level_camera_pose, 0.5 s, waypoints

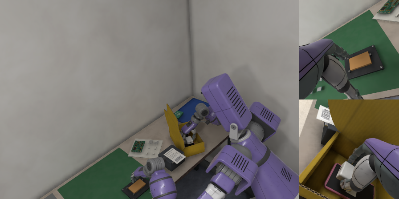R 95 1229 1352, 0 100 0, -96 0 -28, 35, tips 15 21 124, 20 70 126, 4 70 125, -13 70 122. L -177 1176 1002, 0 100 0, 82 0 -57, 96, tips 15 12 123, 21 -106 124, 4 -106 125, -13 -107 122. Base. Camera 1291, -7 55 83, 99 13 0
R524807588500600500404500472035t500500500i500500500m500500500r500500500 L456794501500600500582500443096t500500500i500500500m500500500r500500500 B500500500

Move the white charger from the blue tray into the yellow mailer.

R524815588500600500404500472020t499511497i500493498m501497499r500498499 B501500500
